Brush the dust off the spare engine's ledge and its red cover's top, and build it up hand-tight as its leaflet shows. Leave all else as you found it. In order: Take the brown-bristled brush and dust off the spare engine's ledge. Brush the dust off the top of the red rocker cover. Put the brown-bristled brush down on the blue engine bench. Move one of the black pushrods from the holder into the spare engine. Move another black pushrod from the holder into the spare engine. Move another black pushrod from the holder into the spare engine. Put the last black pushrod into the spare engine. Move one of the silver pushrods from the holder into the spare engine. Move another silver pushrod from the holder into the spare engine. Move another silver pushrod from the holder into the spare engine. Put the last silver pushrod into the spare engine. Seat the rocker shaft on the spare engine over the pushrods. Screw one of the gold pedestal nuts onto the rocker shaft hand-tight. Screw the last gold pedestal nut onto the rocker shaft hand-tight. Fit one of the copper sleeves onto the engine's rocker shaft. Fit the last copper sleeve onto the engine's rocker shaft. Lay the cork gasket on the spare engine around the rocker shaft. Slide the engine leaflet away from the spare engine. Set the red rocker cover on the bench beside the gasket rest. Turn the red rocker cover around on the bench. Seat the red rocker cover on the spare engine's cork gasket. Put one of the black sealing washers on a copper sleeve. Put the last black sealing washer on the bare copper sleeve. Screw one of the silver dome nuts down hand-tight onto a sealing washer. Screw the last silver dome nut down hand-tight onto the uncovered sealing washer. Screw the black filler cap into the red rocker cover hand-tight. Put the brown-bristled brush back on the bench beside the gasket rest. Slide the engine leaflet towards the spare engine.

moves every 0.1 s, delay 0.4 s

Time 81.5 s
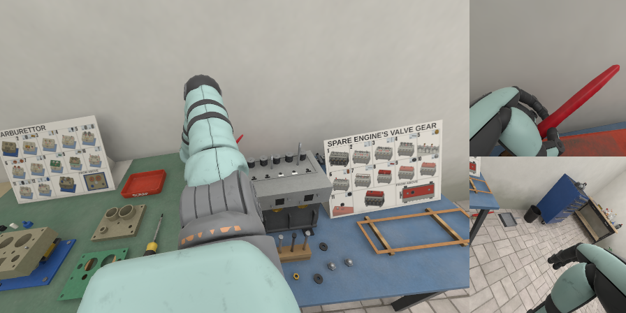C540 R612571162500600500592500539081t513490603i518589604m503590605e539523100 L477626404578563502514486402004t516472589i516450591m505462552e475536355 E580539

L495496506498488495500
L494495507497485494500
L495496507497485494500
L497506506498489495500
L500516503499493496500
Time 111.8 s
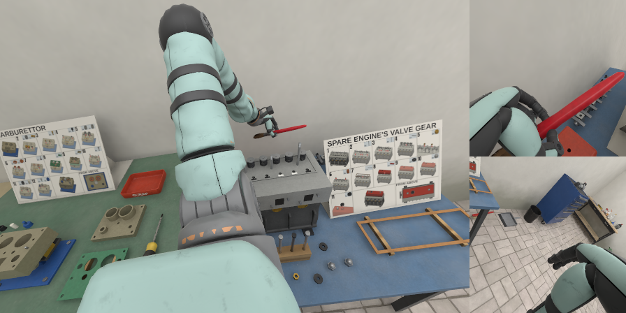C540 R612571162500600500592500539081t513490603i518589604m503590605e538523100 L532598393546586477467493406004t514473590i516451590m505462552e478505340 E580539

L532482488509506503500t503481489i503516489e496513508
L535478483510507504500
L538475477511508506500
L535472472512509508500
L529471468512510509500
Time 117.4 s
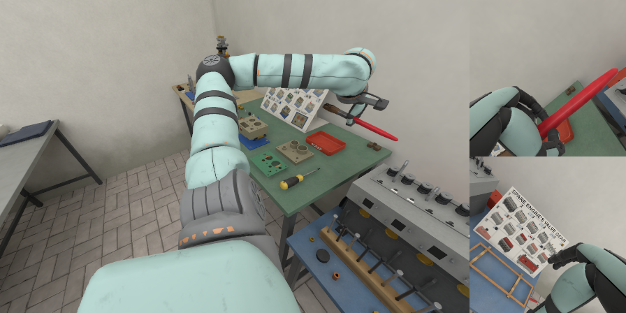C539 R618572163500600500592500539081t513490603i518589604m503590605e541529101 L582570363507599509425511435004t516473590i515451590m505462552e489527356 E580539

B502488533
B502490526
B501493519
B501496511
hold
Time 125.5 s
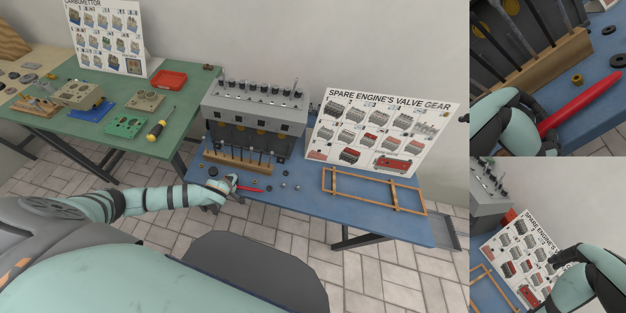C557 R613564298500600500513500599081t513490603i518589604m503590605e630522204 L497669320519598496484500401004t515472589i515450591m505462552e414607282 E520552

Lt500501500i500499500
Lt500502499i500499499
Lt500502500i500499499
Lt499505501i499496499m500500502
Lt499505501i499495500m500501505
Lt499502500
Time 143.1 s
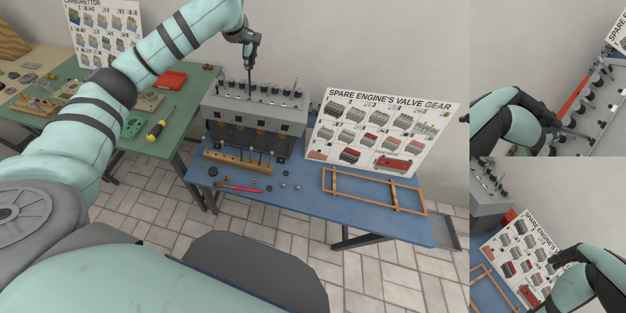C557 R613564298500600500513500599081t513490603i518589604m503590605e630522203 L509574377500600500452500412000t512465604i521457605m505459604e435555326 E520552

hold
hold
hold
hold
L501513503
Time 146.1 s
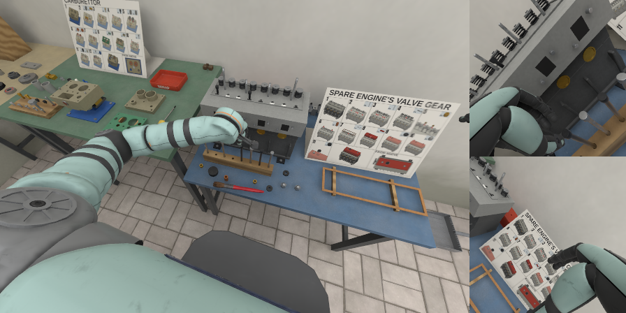C557 R613564298500600500513500599081t513490603i518589604m503590605e630522203 L503624344500600500471500404017t512475604i520446605m505445605e422585311 E520552

L499500499
L499510499
L500520500500499500500
L500519500
L499514499
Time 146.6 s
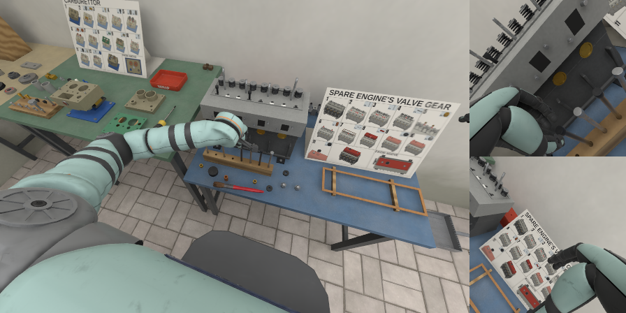C557 R613564298500600500513500599081t513490603i518589604m503590605e630522203 L503626344500600500471500404017t512475604i520446605m505445605e422586310 E520552

L499507499
hold
hold
Lt500498500i500502500m500502500
Lt501496500i500504500m500505500
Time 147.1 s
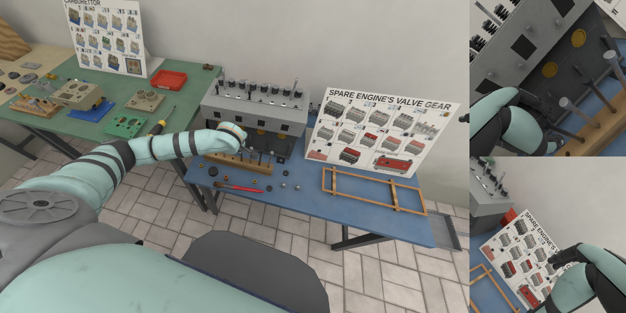C557 R613564298500600500513500599081t513490603i518589604m503590605e630522203 L503635344500600500472499404017t512475604i520446605m505445605e422590308 E520552

Li500505500
Lt500496500i500505500m500505500
Lt500497500i500505500m500505500
Lt500497500i500505500m500505500
Lt500496500i500505500m500505500
Li500505500m500505500
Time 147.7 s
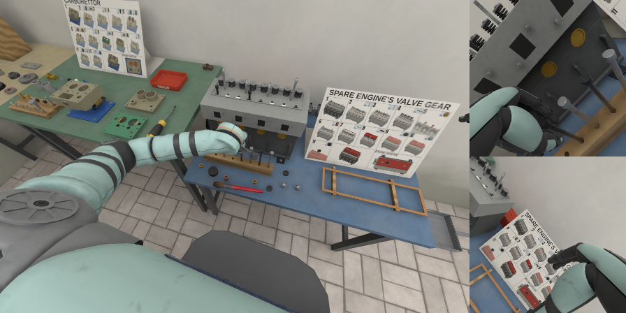C557 R613564298500600500513500599081t513490603i518589604m503590605e630522203 L503635344500600500472500404010t513472604i520450605m505450605e422590308 E520552

Lt500499499i500501499m500501499
Lt501494498i499502498m500502498
L499497499i499502498
L499485499t501493498i499503499m500503499
L499471500e500488508
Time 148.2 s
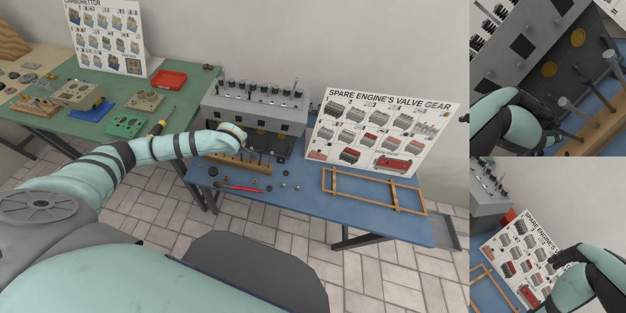C557 R613564298500600500513500599081t513490603i518589604m503590605e630522203 L503635344500600500472500404001t513469605i520455606m506455606e422590308 E520552

L499461500i499504499e501483512
L500455501
L502450503500498500500
L504446505500496500500
L505446507500496501500
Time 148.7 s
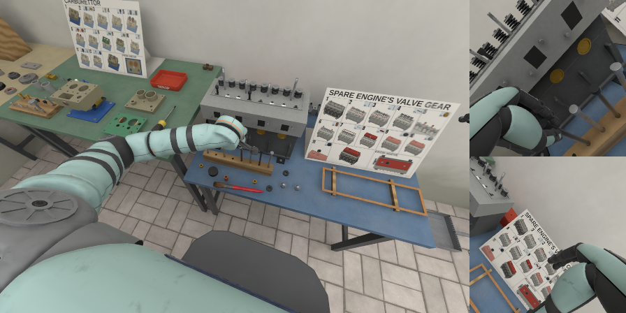C557 R613564298500600500513500599081t513490603i518589604m503590605e630522203 L503627344500600500472500404000t513468604i520455605m506455605e422588309 E520552

L506446508500496501500
L507446510500496500500
L508447512500496500500
L511449515500495500500
L514452519500495500500
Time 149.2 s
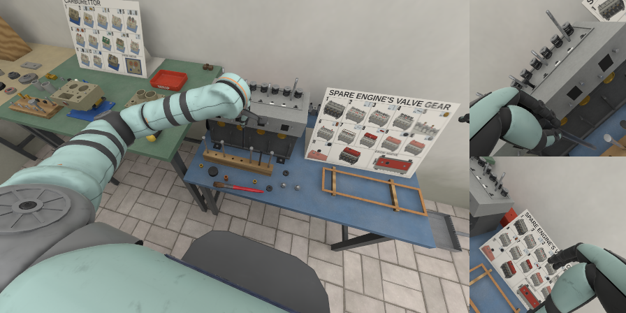C557 R613564298500600500513500599081t513490603i518589604m503590605e630522203 L505599347500600500477500403000t513468604i520455605m506456605e426576318 E520552

L519461526500496500500
L522470534500496500500
L520483541501496500500
L516496543501496499500
L509508532
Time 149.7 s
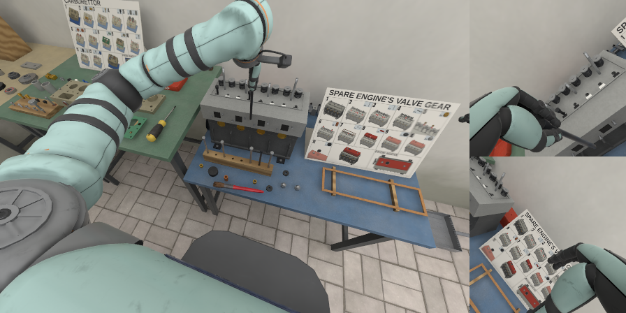C557 R613564298500600500513500599081t513490603i518589604m503590605e630522203 L512572356499600500486500401000t513468604i520455605m506456605e437556326 E520552

L503514518502499499500
L500511508
hold
L498500499501500500500
hold
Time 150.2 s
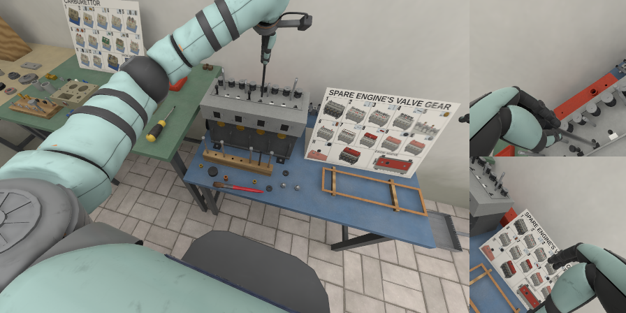C557 R613565298500600500513500599081t513490603i518589604m503590605e629522203 L521569376499600498492498400000t513468604i520455605m506456605e453550327 E520552

hold
hold
hold
hold
L498498499
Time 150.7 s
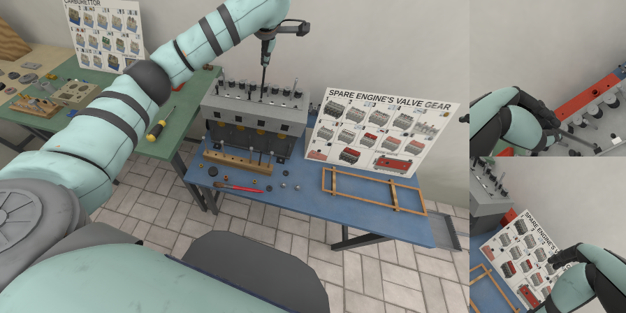C557 R613564298500600500513500599081t513490603i518589604m503590605e630522203 L522571377499600500492500400000t513468604i520455605m506456605e454552327 E520552

hold
hold
L498502502
L498507505
L499509503
L499509500
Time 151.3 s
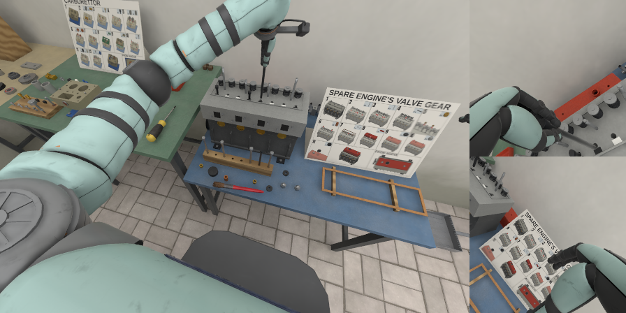C557 R613564298500600500513500599081t513490603i518589604m503590605e630522203 L521571377499600500492500400000t513468604i520455605m506456605e454552327 E520552

L498510498
L498510497
L498505497
hold
hold
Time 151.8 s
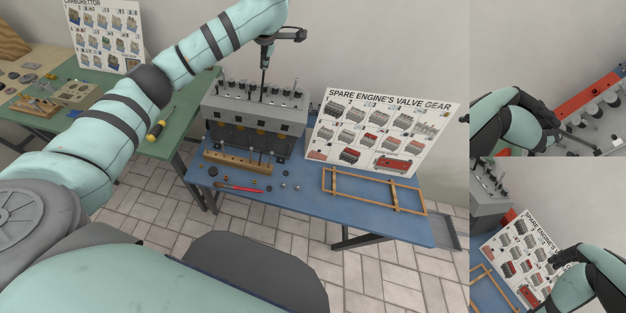C557 R613564298500600500513500599081t513490603i518589604m503590605e630522203 L521575379499600500492500400000t513468604i520455605m506456605e454554327 E520552

hold
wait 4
L499512498
L498528496
L498539497
L498544498
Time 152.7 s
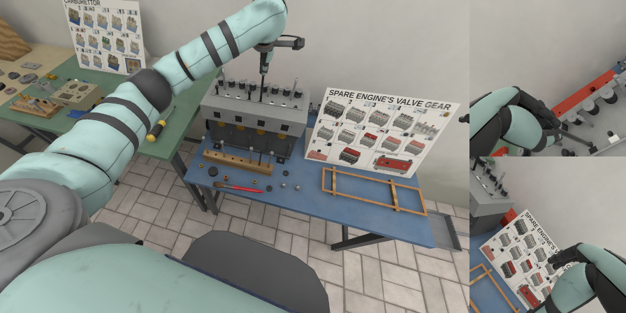C557 R613564298500600500513500599081t513490603i518589604m503590605e630522203 L521578378499600500492500400000t513468604i520455605m506456605e453556327 E520552

L499536499
L499523499t500496499i499503499
L498510498t500499500i500501500m500501500
L498499498500500499500t500501500i500499500m500499500
L498486498t500502500i500499500m500499500
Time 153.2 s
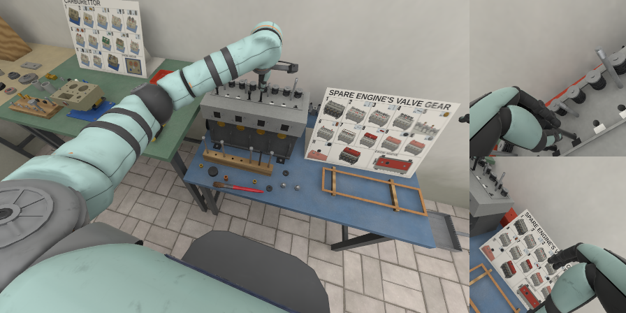C557 R613564298500600500513500599081t513490603i518589604m503590605e630522203 L521595378499600500492500400000t513468604i520455605m506456605e451565325 E520552

L498475494t500500499i500501500m500501500
L499475479500501500500t500501500i500501500m500500499
L500482464500503500500t500503500i499499499m500497499
L502491453500505500500t500507501i497499497m500494498
L503497444500506499500i497498497m500505495
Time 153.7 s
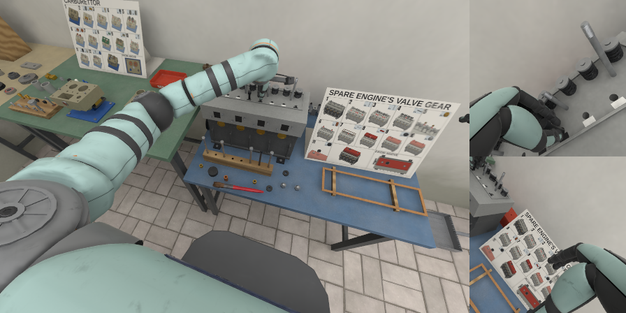C557 R613564298500600500513500599081t513490603i518589604m503590605e630522203 L521599377500600500492500400003t513469604i520453606m506454606e451567324 E520552

L502512448500506500500i499496499
L500526457499506501500m499500500
L498537468499506501500i500500501
L497544475499506500500m500501501
L497545480499505500500
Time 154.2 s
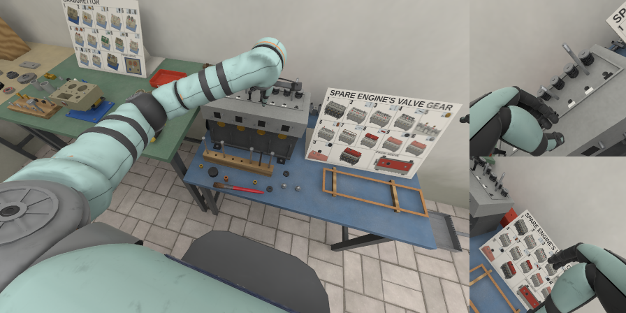C557 R613564297500600500513500599081t513490603i518589604m503590605e630522202 L522593358501600501486501401015t513474604i520447605m506445605e447569323 E520552

L498543484499505500500
L499535489
L499524494500502500500
L499512497
L499503499
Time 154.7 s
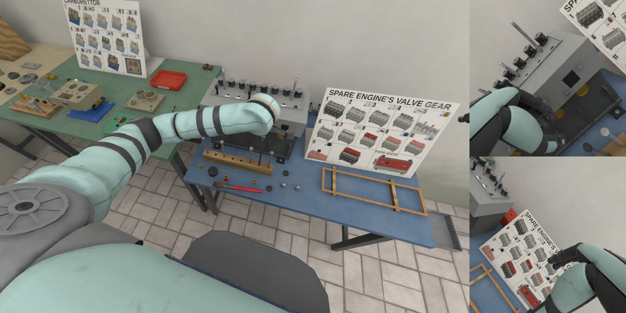C557 R613565298500600500513500599081t513490603i518589604m503590605e630522203 L521614341500600500476500403018t513476605i520445606m505445605e441582317 E520552

hold
hold
L498506499
L498513499
L498514500500500499500
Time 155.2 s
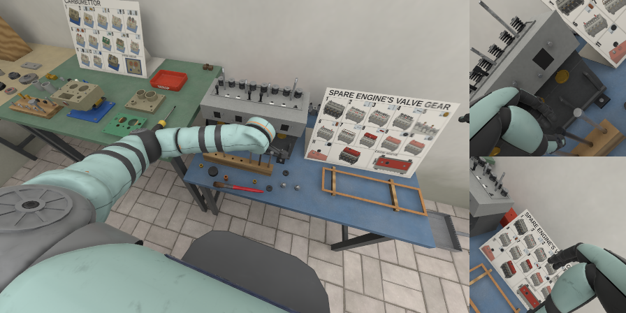C557 R613564298500600500513500599081t513490603i518589604m503590605e630522203 L521626338500600500472500404018t513476605i520445606m505446606e439587314 E520552

L498513500
L498511499
L499508499
hold
L499500499
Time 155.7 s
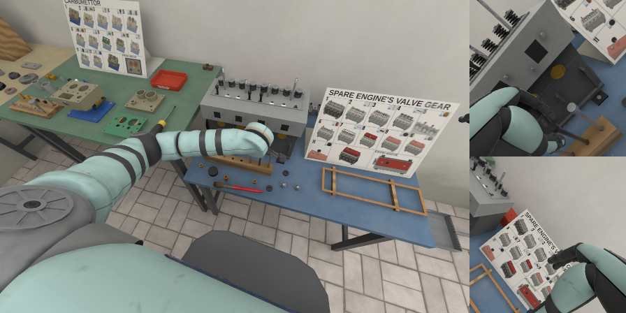C557 R613564298500600500513500599081t513490603i518589604m503590605e630522203 L521631339500600500472500404018t513476605i520445606m505446606e439589313 E520552

Lt500497500i500504500m500503500
Lt500494500i500506500m500506500
Li500506500
Lt499495500i500506500m500506500
Lt499495500i500506500m500506500
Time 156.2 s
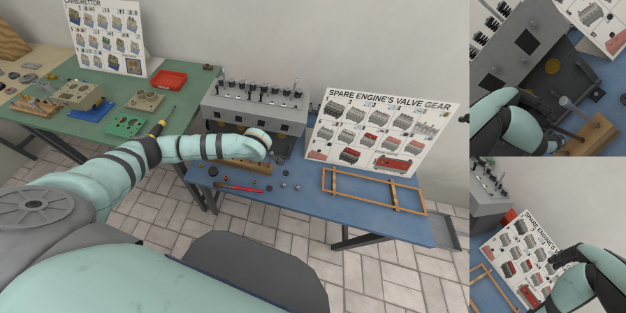C557 R613564298500600500513500599081t513490603i518589604m503590605e630522203 L521635338500600500472500404018t513476605i520445606m505446606e439591311 E520552

Lt500495500i500507500m500506500
L499496500m500505499e500496503
L499485500t501495498i499503498m500502498e500492505
L499473499t501492497i499503498m499503498e501491506
L499464499i499503498m499502498e501489508
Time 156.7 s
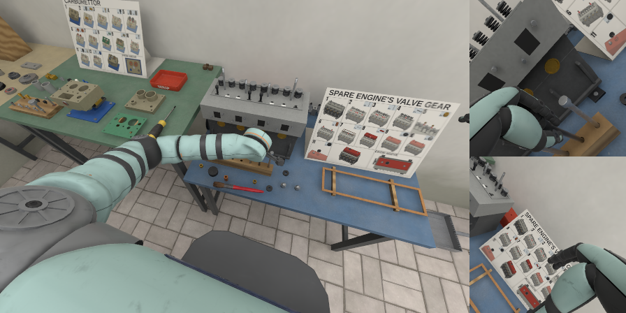C557 R613564298500600500513500599081t513490603i518589604m503590605e630522203 L521635338500600500472500404004t513469605i520453606m505453606e439591311 E520552

L499458500500501500500t501491497i499505498m500505498e503486510
L501453501500502500500i499506499e505481512
L503449502500503500500
L504448504500504501500
L506448506500504501500
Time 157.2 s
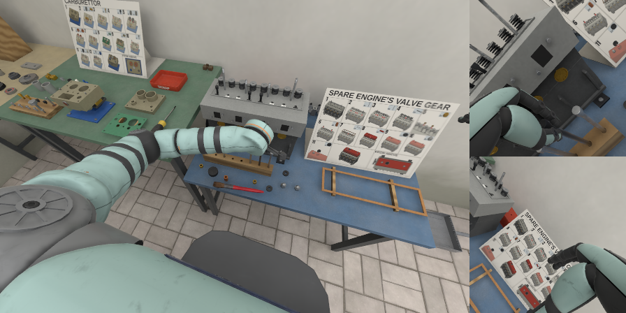C557 R613565298500600500513500599081t513490603i518589604m503590605e630522203 L521625339501600500472500404000t513467605i520455605m505455605e439587314 E520552

L508449508500503500500
L509450510500503500500
L510452513500504500500
L513453516500504500500
L517457521500503499500
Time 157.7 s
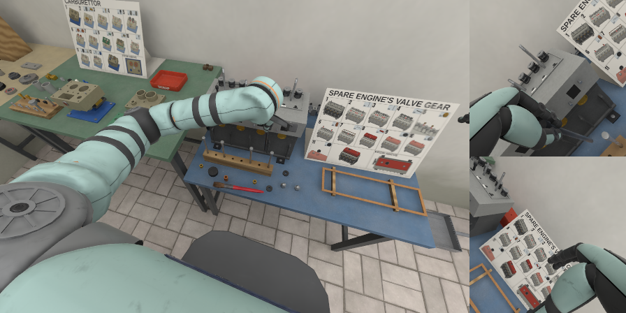C557 R613565298500600500513500599081t513490603i518589604m503590605e630522203 L523598341500600500466500406000t513467605i521456606m506457605e443574322 E520552

L520462526501503499500
L526470528501504499500
L531480530501504500500
L533493530501503500500
L532506527501503499500
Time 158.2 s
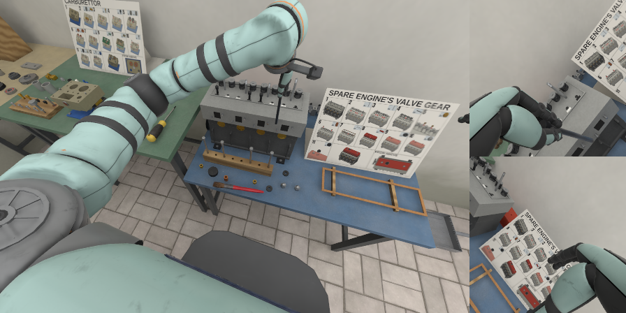C557 R613565298500600500513500599081t513490603i518589604m503590605e630522203 L531573350500600500460500408000t513467605i521456606m506457605e452557327 E520552

L520514518502503499500
L507517508
L500512503
hold
hold
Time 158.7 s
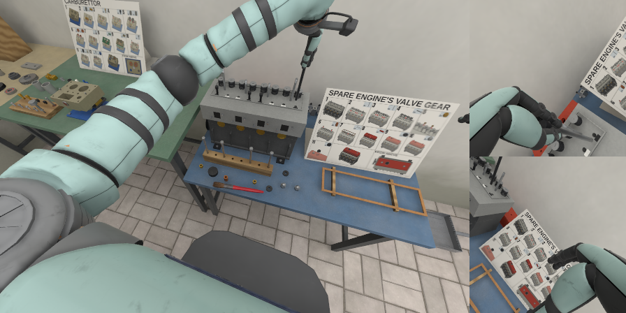C557 R613565298500600500513500599081t513490603i518589604m503590605e629522203 L548565366499600498454498411000t513467605i521456606m506457605e471548324 E520552

L499499499500500499500
hold
L498500499
L496503498
L494507498
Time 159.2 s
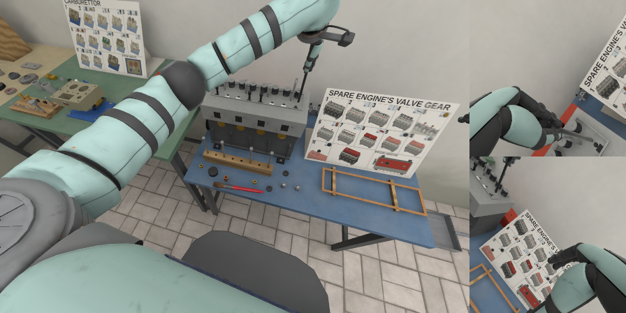C557 R613565298500600500513500599081t513490603i518589604m503590605e630522203 L551570368500600500452500412000t513467605i521456606m506457605e473551323 E520552

L495509498
L497510499
L500511500
L501510500
L500505499
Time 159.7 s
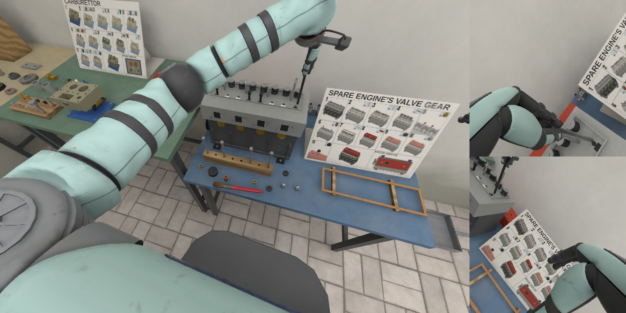C557 R613565298500600500513500599081t513490603i518589604m503590605e629522203 L550573368501600500452500412000t513467605i521456606m506457605e471553323 E520552

hold
hold
L500513500
L502529501
L502539500m499502499
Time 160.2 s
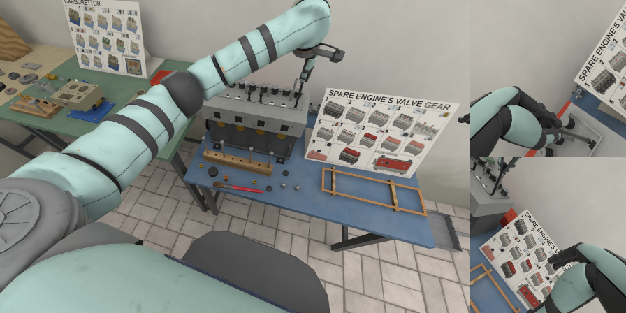C557 R613565298500600500513500599081t513490603i518589604m503590605e629522203 L550579368500600500452500412000t513467605i521456606m506457605e471556323 E520552

L500543500
L499535499
L499522498t501494498i498504498
L498510499t500498500i499501500m500501500
L498500499500501500500t500501500i500499500m501500500
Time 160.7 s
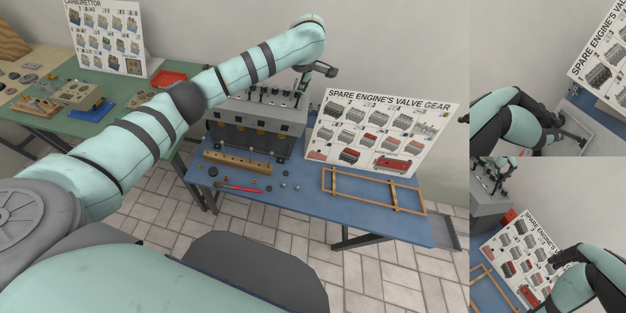C557 R613565298500600500513500599081t513490603i518589604m503590605e630522203 L551590369500600500452500412000t513468605i521456606m506457605e471562322 E520552

L498485498t500502500i501498501m500499500
L497472495t500500499i500501500
L491467484500499500500t500501500i499500500
L483468473t500504500i500496500m500497499
L471473467500498499500t500510500i498494497m501493497
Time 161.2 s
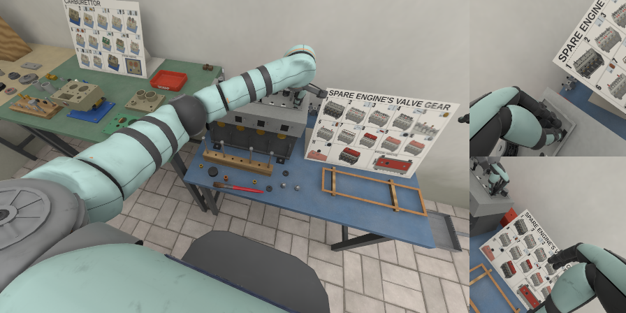C557 R613565298500600500513500599081t513490603i518589604m503590605e630522203 L551602368500600500452500412000t513468605i521455606m505457605e471567320 E520552

L460481467500497500500t500507500i499490499
L452492479499496501500i499493498m500494500e460506505
L448502492499496501500i500497499e455506502
L447508500498497501500
L447511503498497501500
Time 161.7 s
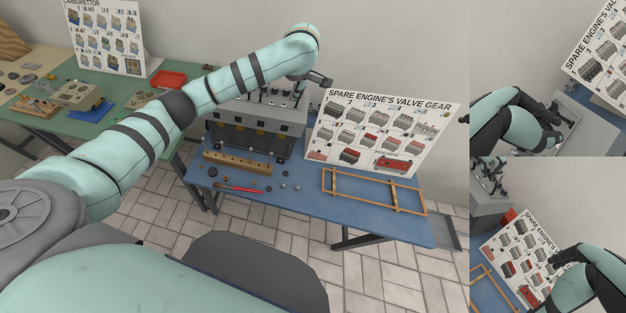C557 R613565298500600500513500599081t513490603i518589604m503590605e629522202 L544587359501600501453501411008t513472604i521451607m505451605e462566322 E520552

L447513502499496501500
L447513501500496500500
L448516500499497500500
L449519499499497501500
L451522499500496501500
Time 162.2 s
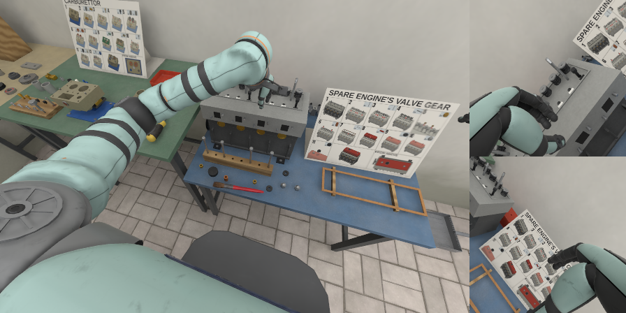C557 R613565298500600500513500599081t513490603i518589604m503590605e630522203 L517589354501600500459501409019t513476604i520445605m505445605e437571322 E520552

L453525499500496501500e462509473
L457530499499497501500
L460534499499497500500
L466538499500497500500
L473540500
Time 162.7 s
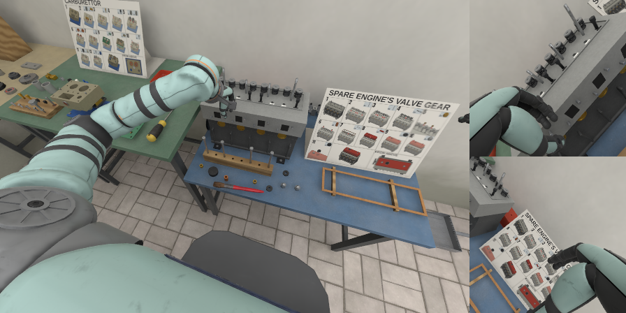C557 R613565298500600500513500599081t513490603i518589604m503590605e630522203 L489599355501600501465501406019t513476604i520445605m505445605e411574312 E520552

L483535500500499500500
L491525500500499500500
L496513500
hold
hold
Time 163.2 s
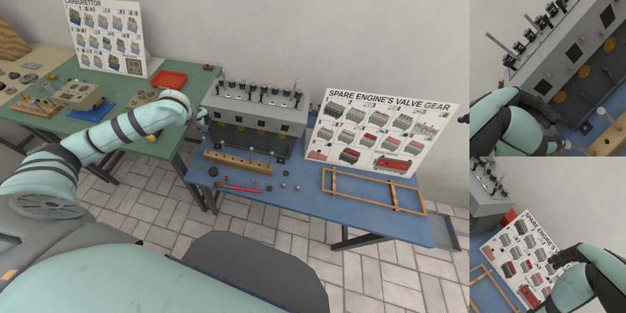C557 R613565298500600500513500599081t513490603i518589604m503590605e630522204 L469619355501600500470500405019t513476604i520445605m505445605e396580297 E520552

hold
hold
hold
L501499499
hold
hold
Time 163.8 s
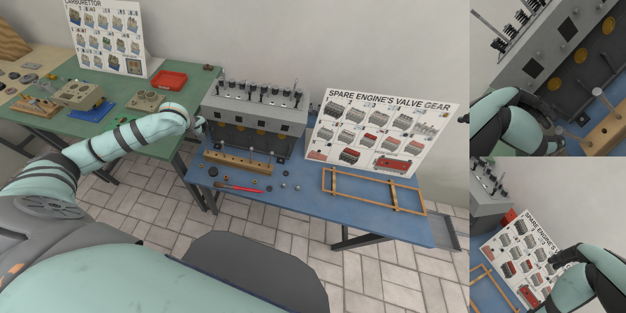C557 R613565298500600500513500599081t513490603i518589604m503590605e630522204 L467627355501600500471500404019t513476604i520445605m505445605e396583294 E520552

hold
L499509499
L498519498501499501500
L498518498
L499513499500500500500
L500507500
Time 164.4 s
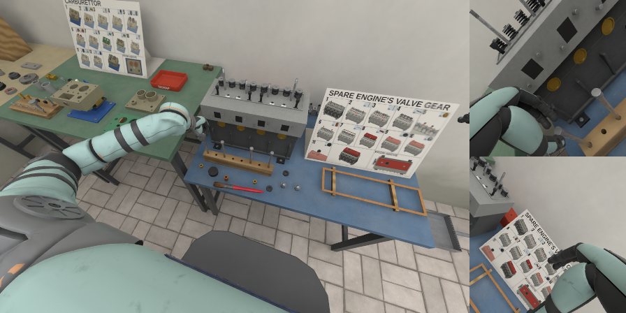C557 R613565298500600500513500599081t513490603i518589604m503590605e630522204 L467627355501600500471500404019t513476604i520445605m505445605e396583294 E520552

L500501499
hold
Lt500497500i500502500m500502500
Lt500495500i500504500m500504500
Lt500495500m500504500
